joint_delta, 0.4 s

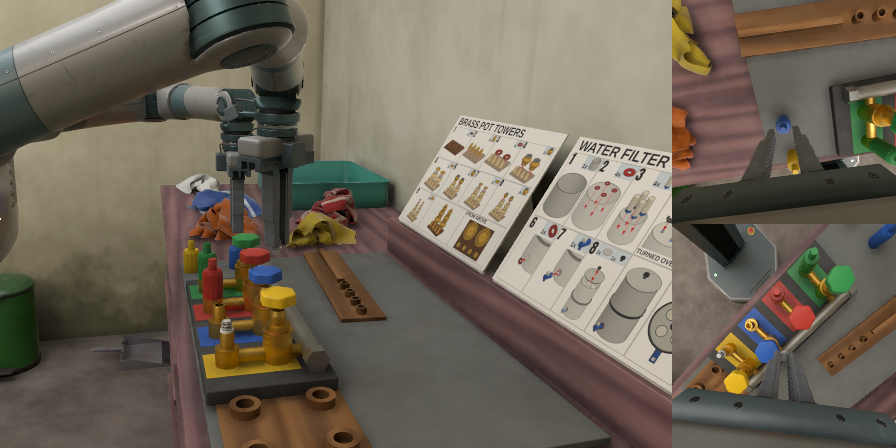R joints 117 29 -109 112 -71 76 130, 539 -107 1004, 1 0 -100, 81 59 1, 13. L joints 93 52 -90 118 93 -92 -117, 527 266 931, 0 0 -100, -5 -100 0, 32. Torso joints 651. Base. Camera 344 -1045 1277, 29 92 -25, 96 -29 4

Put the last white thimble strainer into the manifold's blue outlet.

R516551496665476475531496 L501499500499500499500500 B500500500
